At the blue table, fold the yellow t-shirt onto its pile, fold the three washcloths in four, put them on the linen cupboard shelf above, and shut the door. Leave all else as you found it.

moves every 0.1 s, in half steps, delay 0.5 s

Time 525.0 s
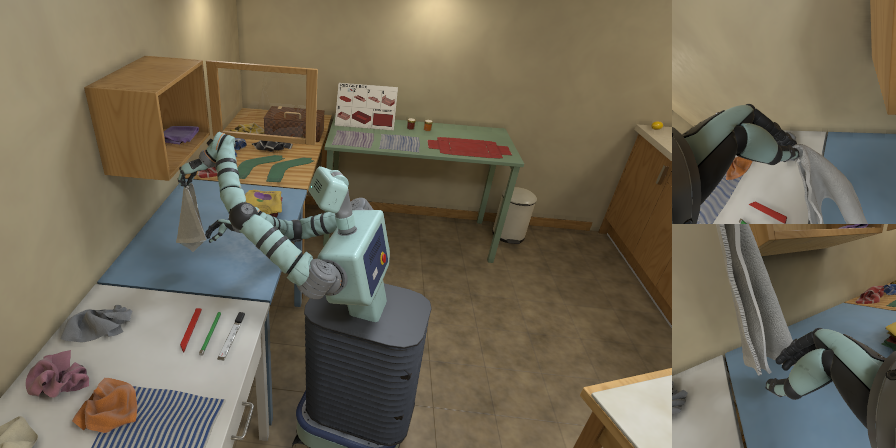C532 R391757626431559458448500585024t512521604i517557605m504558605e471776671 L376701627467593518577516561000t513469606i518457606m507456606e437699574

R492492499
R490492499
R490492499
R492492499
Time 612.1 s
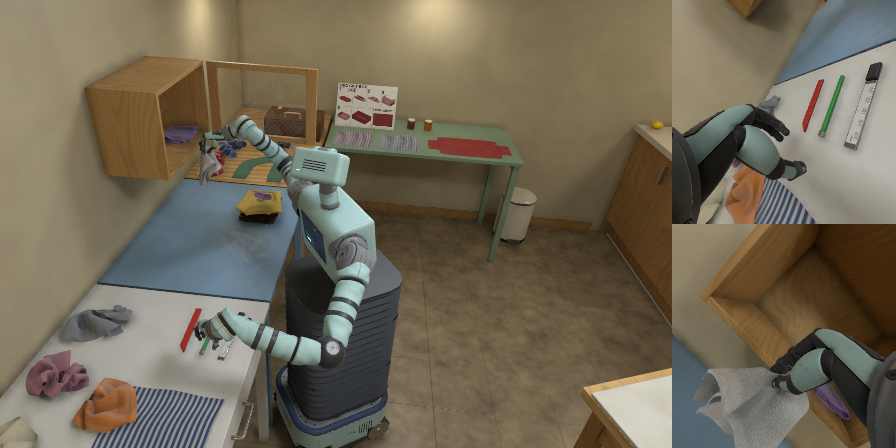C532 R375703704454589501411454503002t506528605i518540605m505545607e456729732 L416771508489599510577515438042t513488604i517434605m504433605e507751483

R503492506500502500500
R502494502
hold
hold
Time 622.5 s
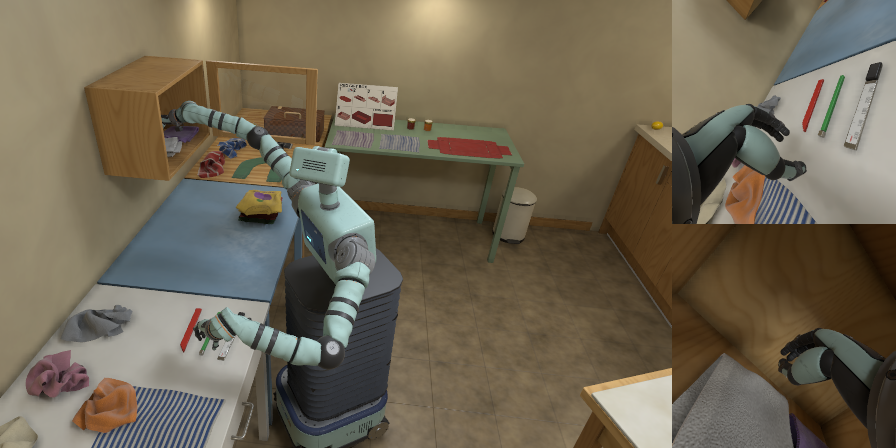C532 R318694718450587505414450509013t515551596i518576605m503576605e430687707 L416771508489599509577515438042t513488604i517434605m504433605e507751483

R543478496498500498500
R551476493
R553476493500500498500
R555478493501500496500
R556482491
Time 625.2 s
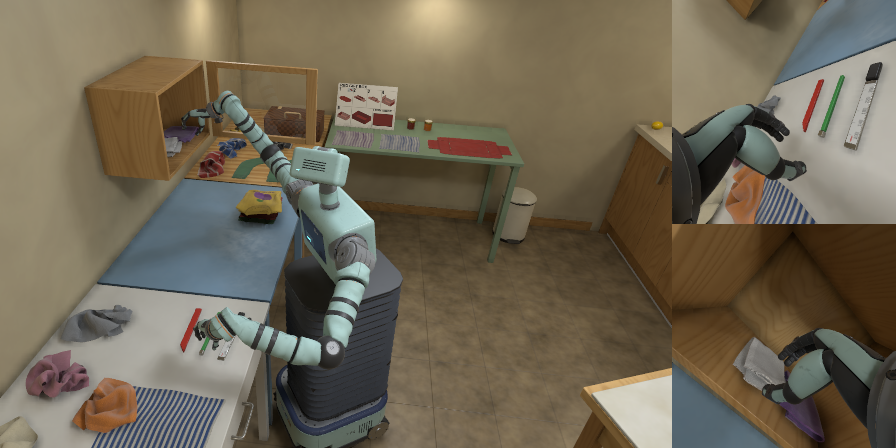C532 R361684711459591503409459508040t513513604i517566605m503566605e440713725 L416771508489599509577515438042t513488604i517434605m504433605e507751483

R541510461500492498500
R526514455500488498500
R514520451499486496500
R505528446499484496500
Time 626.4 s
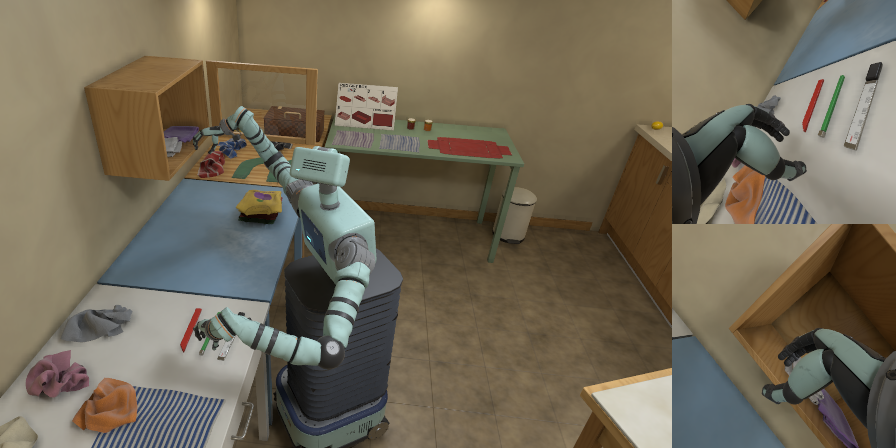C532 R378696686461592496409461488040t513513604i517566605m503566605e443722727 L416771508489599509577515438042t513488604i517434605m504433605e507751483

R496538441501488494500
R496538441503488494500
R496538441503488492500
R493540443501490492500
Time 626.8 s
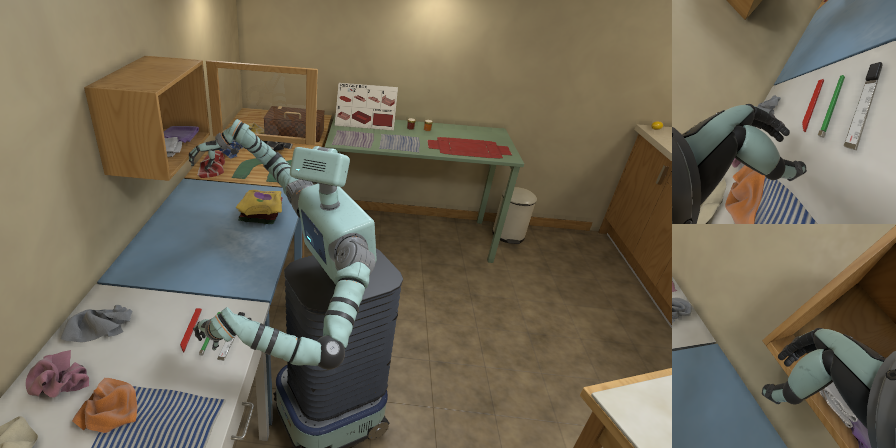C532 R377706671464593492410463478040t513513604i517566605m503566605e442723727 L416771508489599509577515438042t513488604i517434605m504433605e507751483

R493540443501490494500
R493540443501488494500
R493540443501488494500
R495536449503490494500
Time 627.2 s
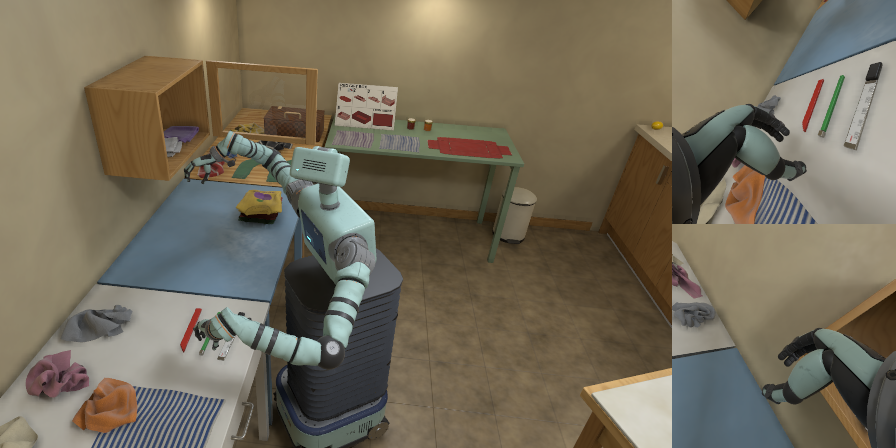C532 R375715658469595491410468469040t513513604i517566605m503566605e440719725 L416771508489599509577515438042t513488604i517434605m504433605e507751483

R496532457503490494500
R497526465501492496500
R497518473500494498500
R498512482
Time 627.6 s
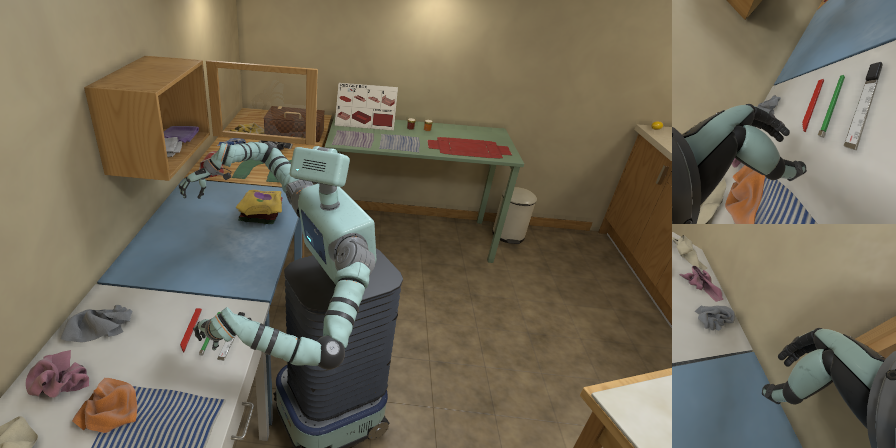C532 R374725645476597490411474462040t513513604i517566605m503566605e437709722 L416771507489599509577515438042t513488604i517434605m504433605e507751483

R499506490498498500500
hold
R502498500
hold
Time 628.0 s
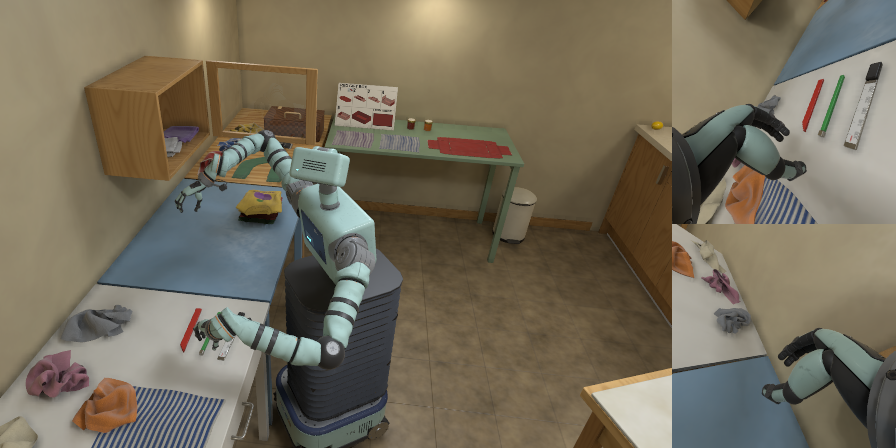C532 R373733635481598491413479455040t513513604i517566605m503566605e436693716 L416771507489599509577515438042t513488604i517434605m504433605e507751483

hold
hold
hold
R501496504
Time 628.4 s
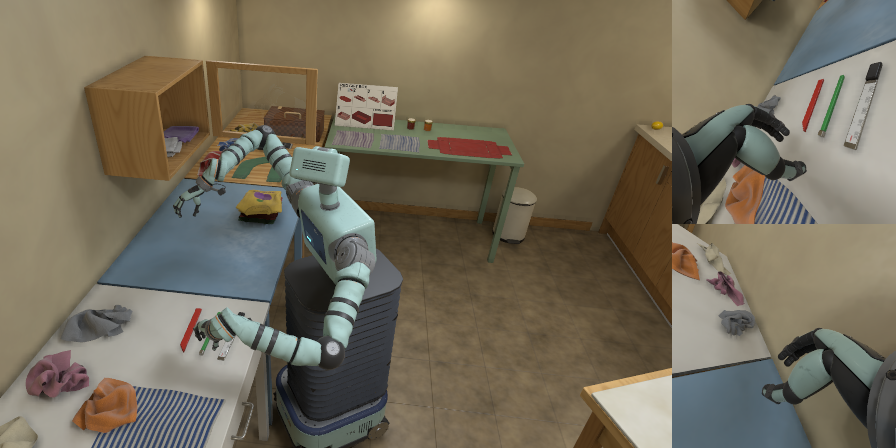C532 R372736632482598490414479454040t513513604i517566605m503566605e436688712 L416771507489599510577515438042t513488604i517434605m504433605e507751483

hold
hold
R502496502
hold
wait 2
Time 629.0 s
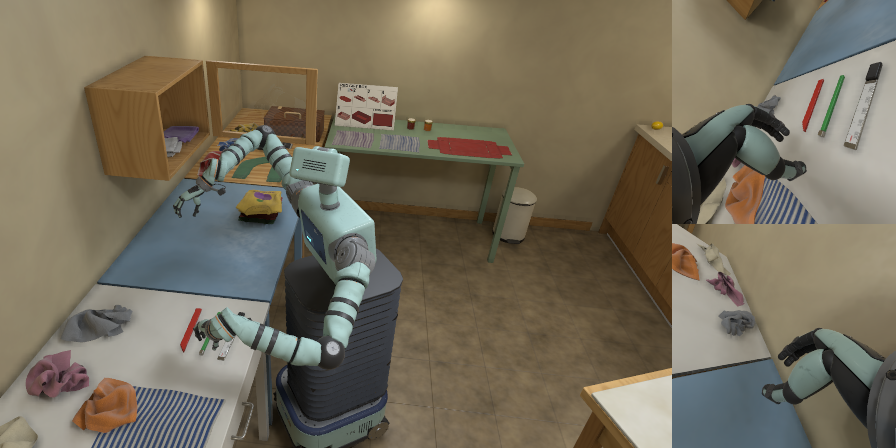C532 R372736632481598490414479454040t513513604i517566605m503566605e436688712 L416771507489599510577515438042t513488604i517434605m504433605e507751483

B501501499
B502503497
B502504495
B503505493
B504506492
B504507491
B504508490
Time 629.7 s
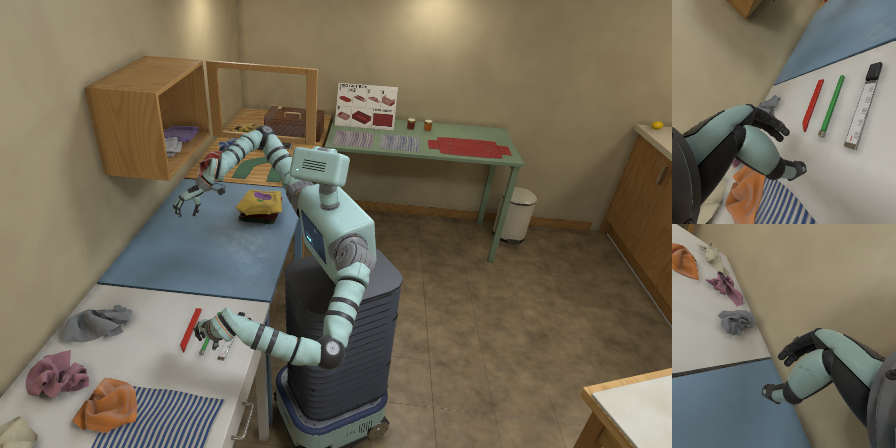C532 R372736632481598490414479454040t513513604i517566605m503566605e436688712 L416771507489599509577515438042t513488604i517434605m504433605e507751483

B505508490
B505509489
B505509489
B505509489
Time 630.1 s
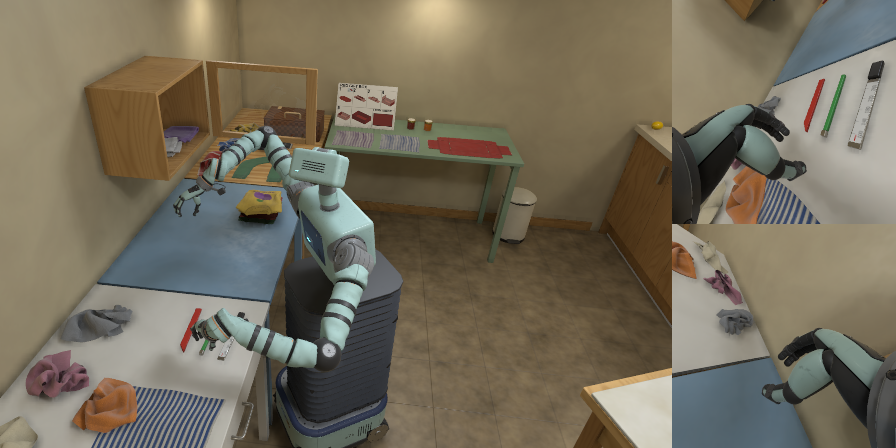C532 R372736632481598490413479455040t513513604i517566605m503566605e437688711 L414771507489599510575515436042t513488604i517434605m504433605e504751480

B505508490
B505508490
B504507491
B503506492
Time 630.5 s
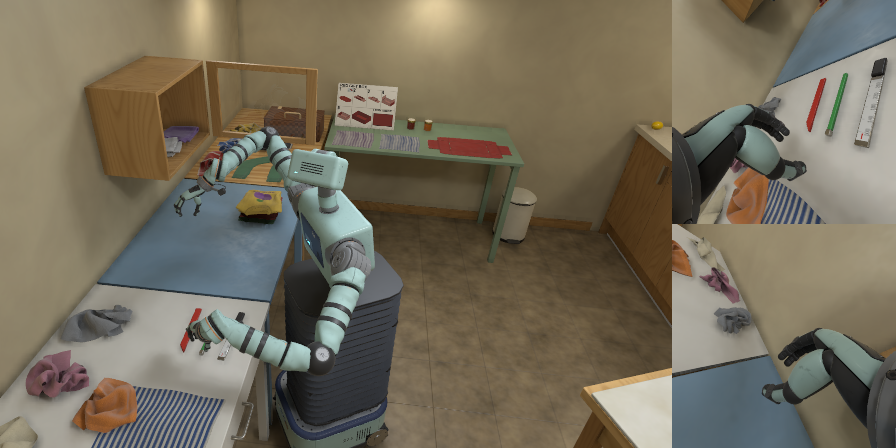C532 R372736633481598491412479458040t513513604i517566605m503566605e440688710 L410771506489599510573515434042t513488604i517434605m504433605e500751477

B503505493
B503504494
B502503496
hold
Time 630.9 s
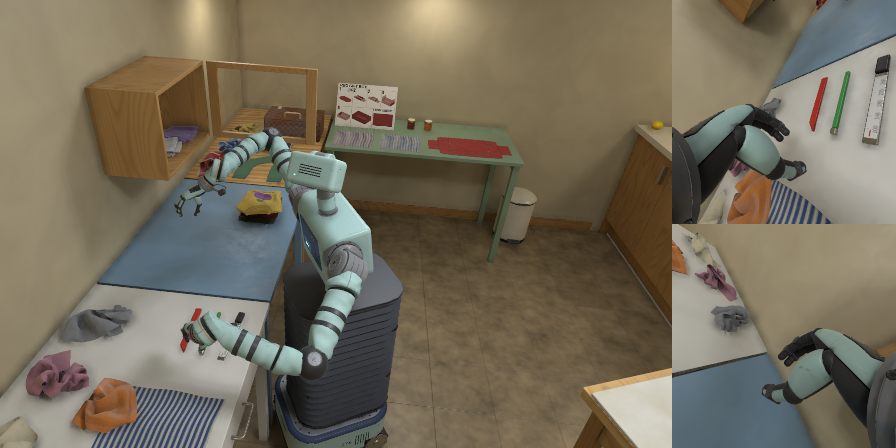C532 R373736633481598492410479461040t513513604i517566605m503566605e443688708 L406771505490599510571515431042t513488604i517434605m504433605e495751473

hold
hold
hold
hold
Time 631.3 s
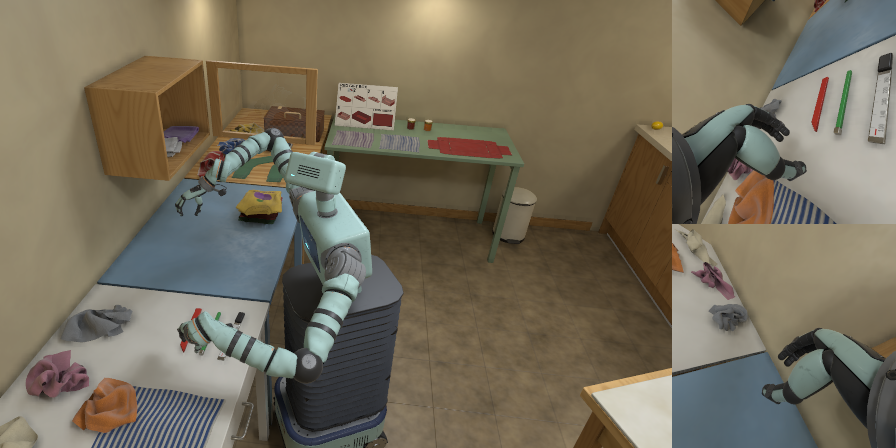C532 R373735633480598492409479463040t513513604i517566605m503566605e445688707 L404771505490599511570515430042t513488604i517434605m504433605e492751471

hold
hold
hold
hold
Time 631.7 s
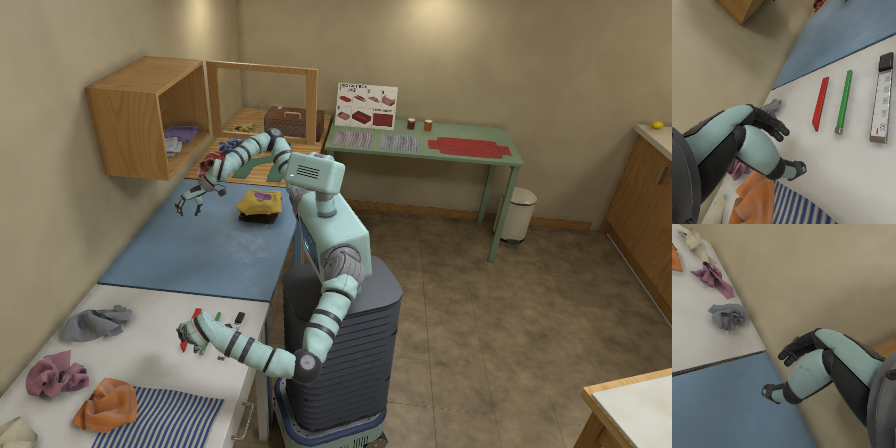C532 R373736633480598492409479463040t513513604i517566605m503566605e445688706 L404771505490599511569515430042t513488604i517434605m504433605e491751470

hold
hold
hold
hold
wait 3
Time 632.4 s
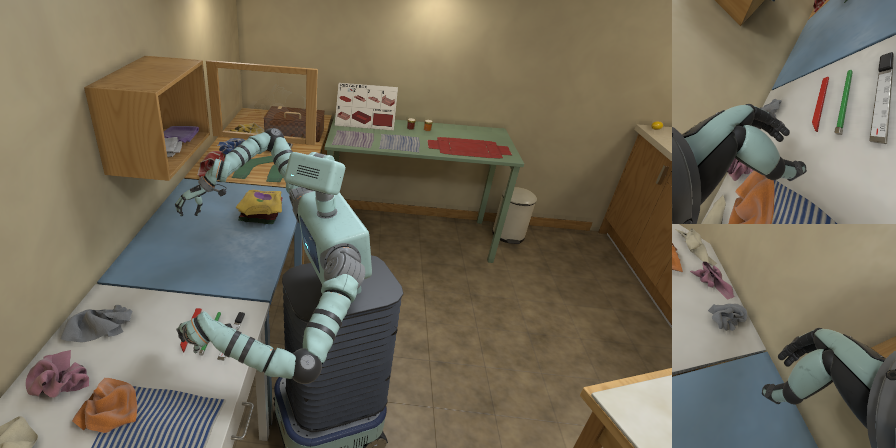C532 R373736633480598492409479463040t513513604i517566605m503566605e445688706 L404771505490599511570515430042t513488604i517434605m504433605e491751470

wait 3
B497508492
B493522479
B490533469
B490534469
B492525477
B497512488
B504510489
B512519478
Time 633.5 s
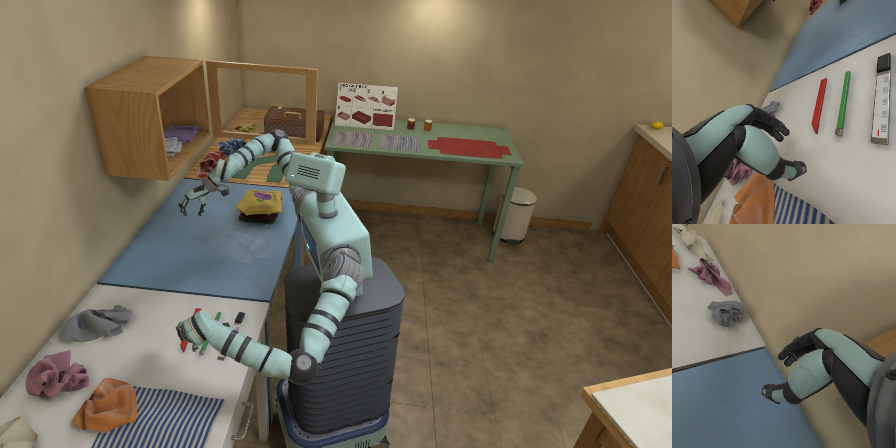C532 R377736636481598492408479467040t513513604i517566605m503566605e451688705 L403771506491599510567514427042t513488604i517434605m504433605e491751467

B519532464
B524542454
B527549448
B528551446
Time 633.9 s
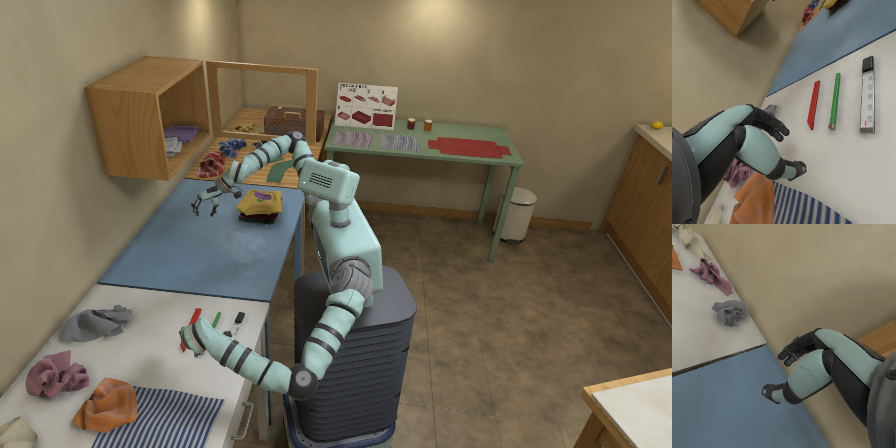C532 R388734633479598495406479473040t513513604i517566605m503566605e466688700 L405771502491599512562515423042t513488604i517434605m504433605e488751460

B528549447
B525543452
B520534461
B513524474
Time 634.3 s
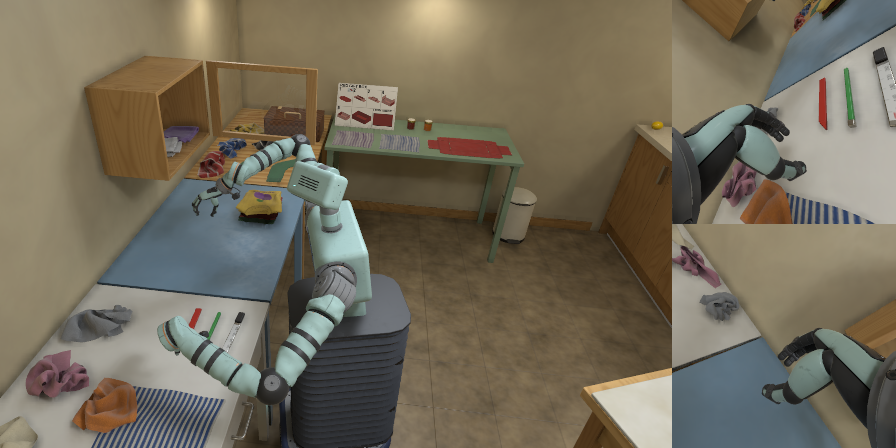C532 R388735633479598497404479484040t513513604i517566605m503566605e473687690 L390771501493599513552515416042t513488604i517434605m504433605e471751450

B506512488
hold
hold
hold
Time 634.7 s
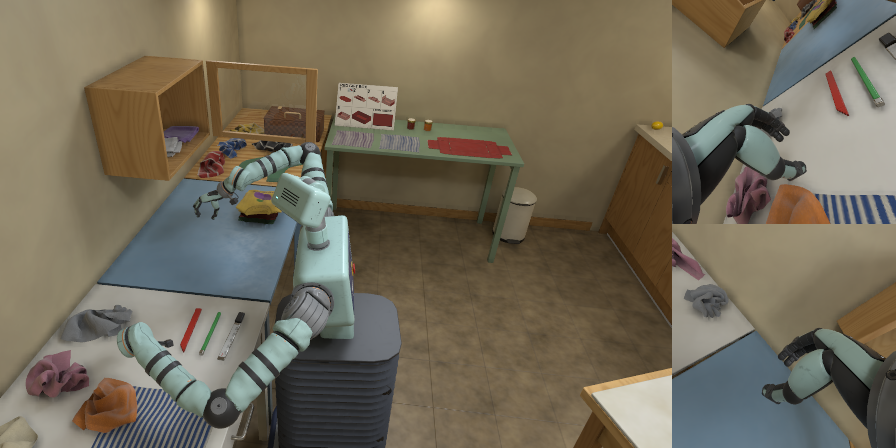C532 R390736630479598500402479499040t513513604i517566605m503566605e483688674 L371771499495599514539515409042t513488604i517434605m504433605e443751437

hold
hold
hold
hold
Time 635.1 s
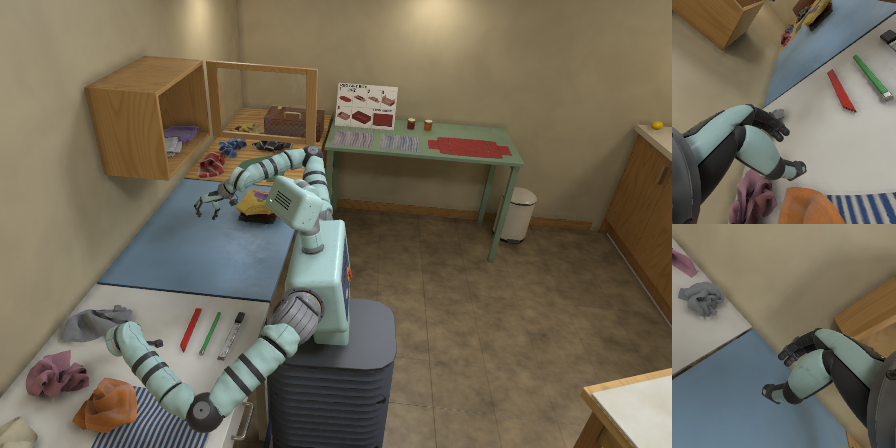C532 R391735630479598501402479502040t513513604i517566605m503566605e486689669 L368770500495599514536515408042t513488604i517434605m504433605e434750433

hold
hold
hold
B500501502
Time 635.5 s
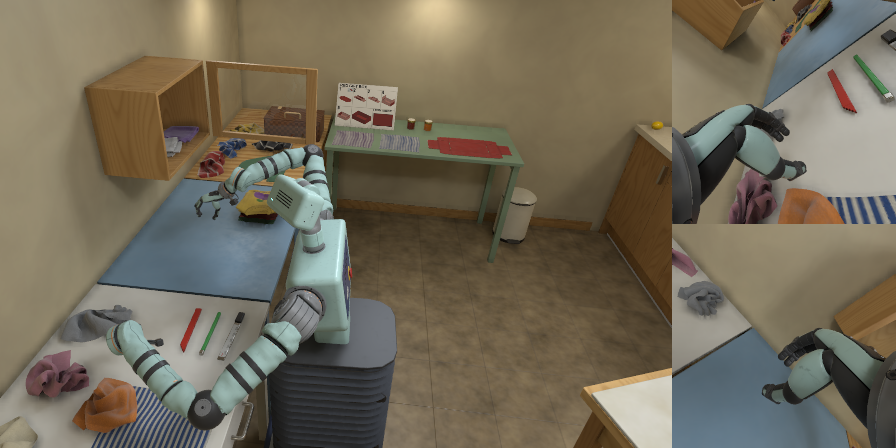C532 R390736630479598501402479502040t513513604i517566605m503566605e486688669 L367771500495599514536515408042t513488604i517434605m504433605e434751434

B501503506
B501504510
B501506512
B501507514
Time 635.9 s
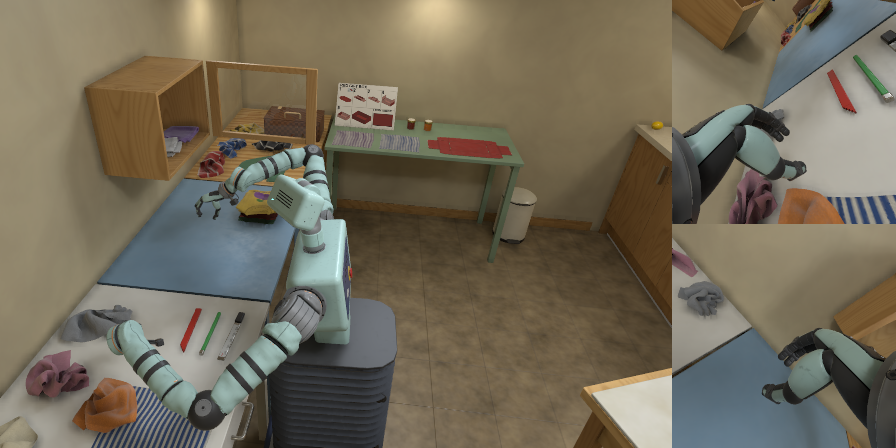C532 R391736631479598500402479502040t513513604i517566605m503566605e486688669 L368771500495599514536515408042t513488604i517434605m504433605e434751434

B501507514
B501505512
B501504508
hold
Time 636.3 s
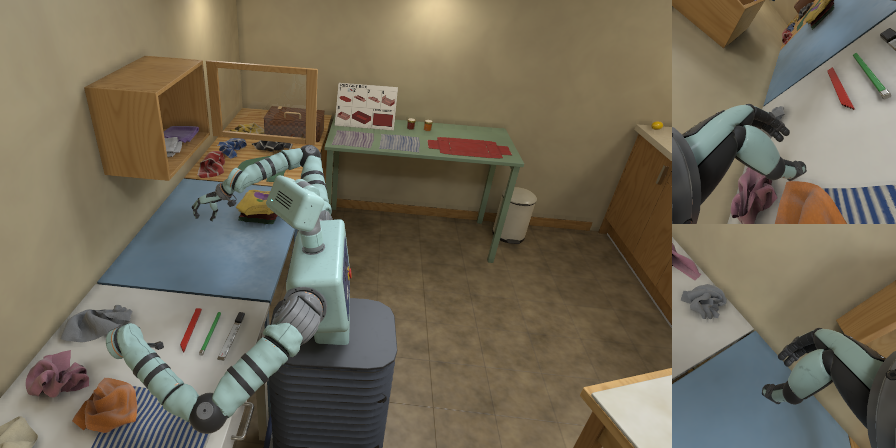C532 R388736627479598500402479500040t513513604i517566605m503566605e484688667 L368771496495599514538515409042t513488604i517434605m504433605e436751432

hold
hold
hold
hold
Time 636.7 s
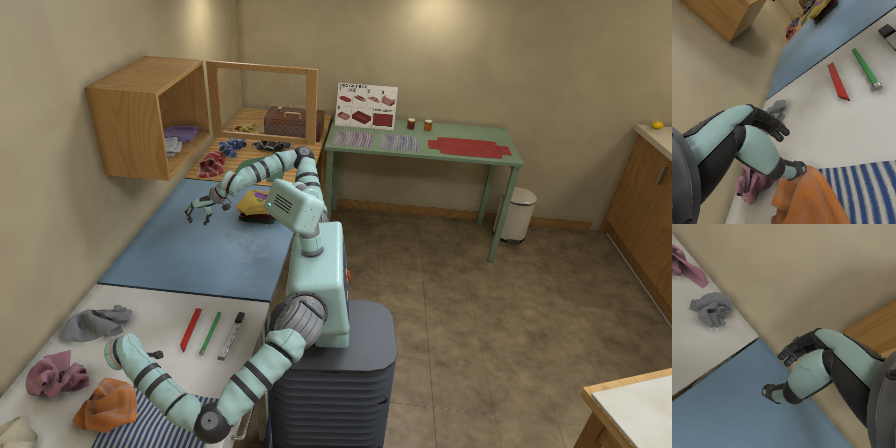C532 R385735619479598499402479496040t513513604i517566605m503566605e478688664 L369771488494599514541515410042t513488604i517434605m504433605e440751426

hold
hold
hold
hold
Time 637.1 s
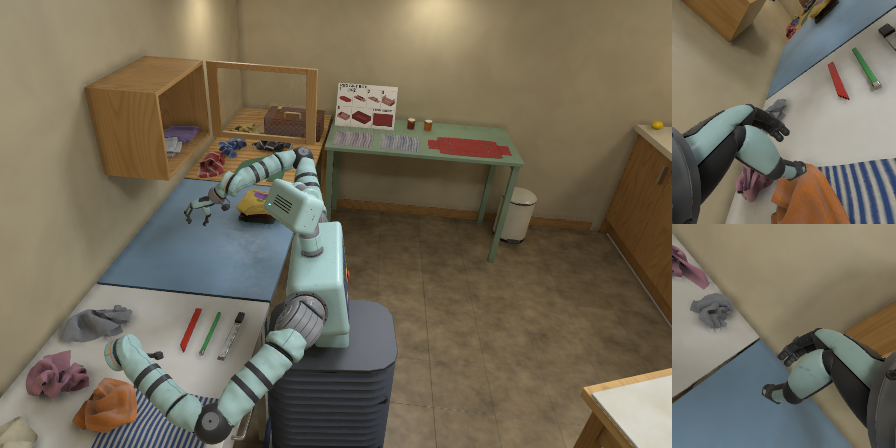C532 R384736619479598499402479496040t513513604i517566605m503566605e477688663 L369771487494599513542515410042t513488604i517434605m504433605e440751425

hold
hold
hold
hold
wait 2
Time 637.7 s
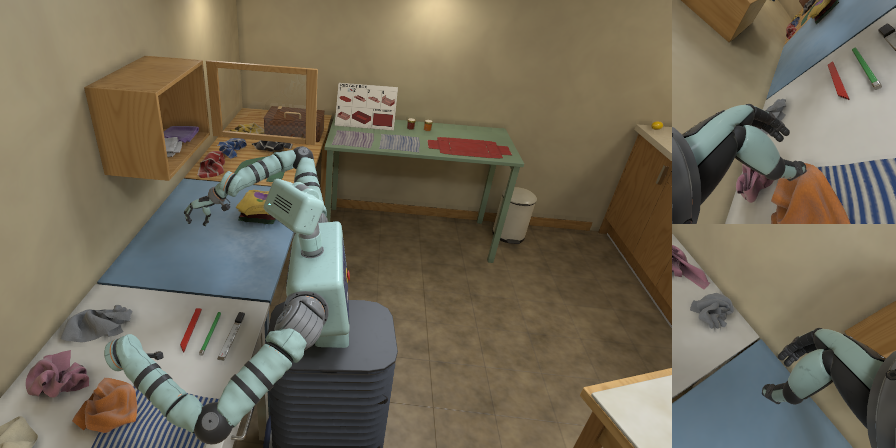C532 R384736619479598499402479496040t513513604i517566605m503566605e477688663 L369771487494599513542515410042t513488604i517434605m504433605e440751425

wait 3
B498502502
B491509509
B481518517
B477522521
B481518517
B491509510
B500506512
B504510526
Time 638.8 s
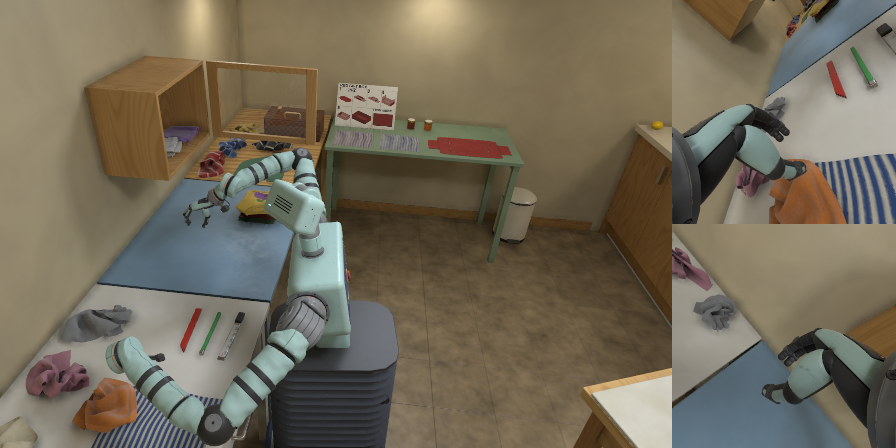C532 R384737615480598498402479495040t513513604i517566605m503566605e477688661 L372771484494599513543514411042t513488604i517434605m504433605e443751423

B505517542
B506523555
B506527563
B506529565
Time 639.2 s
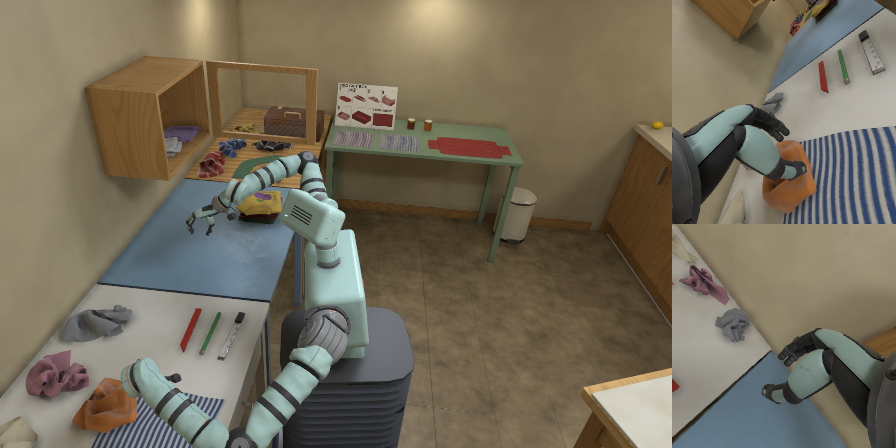C532 R391734600478598499403478490040t513513604i517566605m503566605e479688652 L384770468493599514547516413042t513488604i517434605m504433605e457751413

B505527560
B505522551
B504515538
B502508521
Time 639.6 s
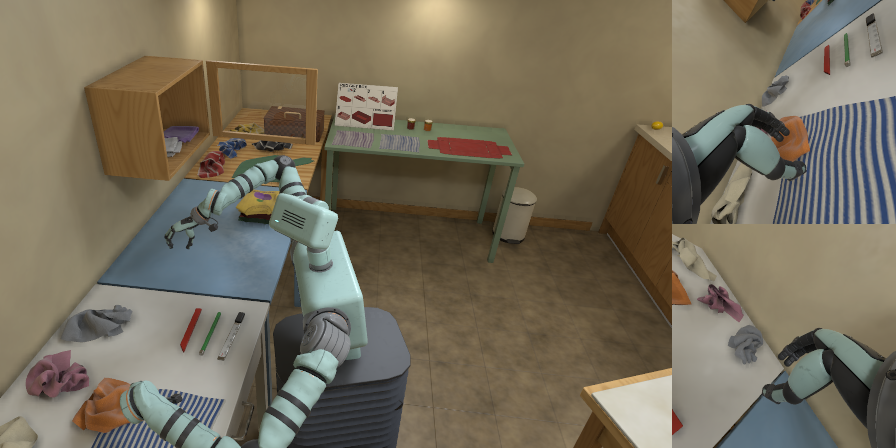C532 R377736576480598495405479477040t513513604i517566605m503566605e463688640 L389771444492599512559514420042t513488604i517434605m504433605e469751400

hold
hold
hold
hold
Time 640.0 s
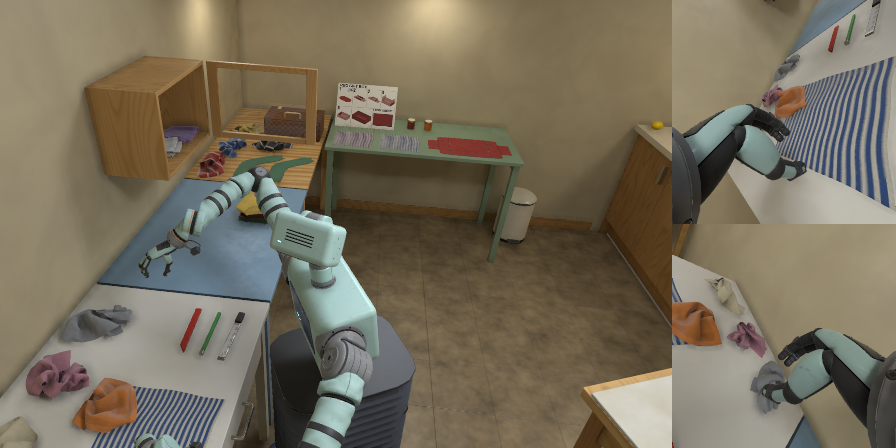C532 R371735540481598492411479461040t513513604i517566605m503566605e442688618 L405771412490599511572515432042t513488604i517434605m504433605e492751382

hold
hold
hold
hold
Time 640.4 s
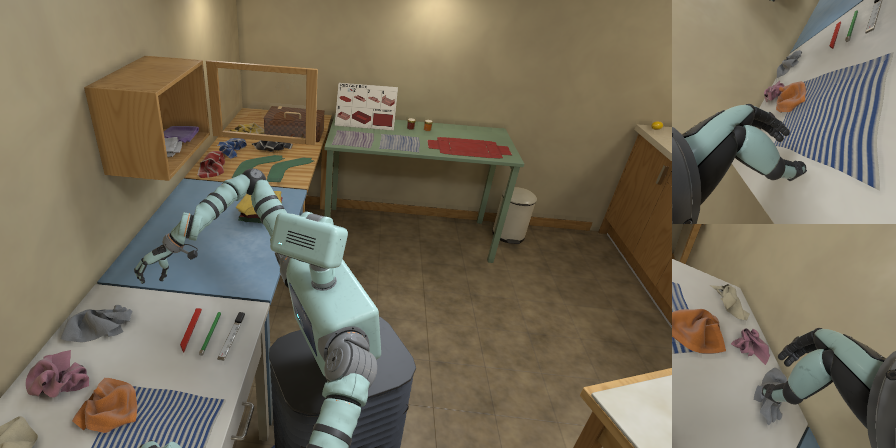C532 R371735536481598491411479459040t513513604i517566605m503566605e439689613 L408770410489599510573515433042t513488604i517434605m504433605e497751379

hold
R497494510
R480488528497504504500
R459486553497508506500
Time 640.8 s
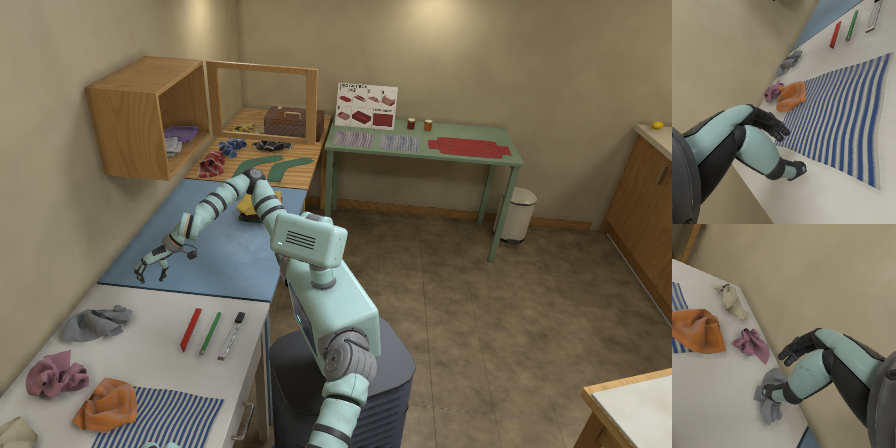C532 R370736536481598491411479459040t513513604i517566605m503566605e439688613 L408771409489599510573515433042t513488604i517434605m504433605e497751379

R444492575495508505500
R434508586494506503500e492588531
R431534578494500499500e477612521
R433568546497490494500e456622498
